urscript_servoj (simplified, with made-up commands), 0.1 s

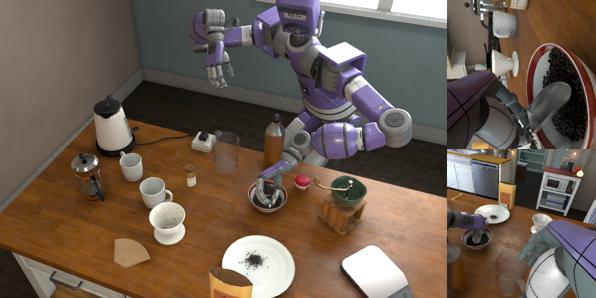R joints 107 36 -41 121 -89 88 -129, 411 -11 301, -26 34 -91, 79 61 0, 60, tips 15 9 124, 21 84 126, 4 85 126, -12 84 122. L joints 118 88 -110 130 10 -53 27, 490 393 77, 42 64 -65, -84 54 0, 5, tips 15 -37 124, 22 -56 125, 4 -58 125, -12 -52 121. Torso joints 369. Camera 1068 1094 1121, -37 -64 -67, -86 50 -1
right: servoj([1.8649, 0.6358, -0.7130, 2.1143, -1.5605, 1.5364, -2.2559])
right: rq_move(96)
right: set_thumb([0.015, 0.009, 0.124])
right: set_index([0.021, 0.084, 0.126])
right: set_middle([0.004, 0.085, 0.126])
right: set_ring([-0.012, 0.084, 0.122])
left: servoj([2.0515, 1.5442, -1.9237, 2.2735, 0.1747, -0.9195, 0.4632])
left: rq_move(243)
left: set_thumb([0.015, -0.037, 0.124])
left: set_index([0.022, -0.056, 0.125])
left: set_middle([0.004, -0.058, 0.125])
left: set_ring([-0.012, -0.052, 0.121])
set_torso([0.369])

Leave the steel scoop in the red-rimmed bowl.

right: set_thumb([0.015, 0.010, 0.124])
right: set_middle([0.004, 0.084, 0.126])
left: servoj([2.0268, 1.5325, -1.9343, 2.2625, 0.1501, -0.9080, 0.5004])
left: rq_move(255)
left: set_thumb([0.016, -0.048, 0.121])
left: set_index([0.021, -0.048, 0.122])
left: set_middle([0.004, -0.055, 0.124])
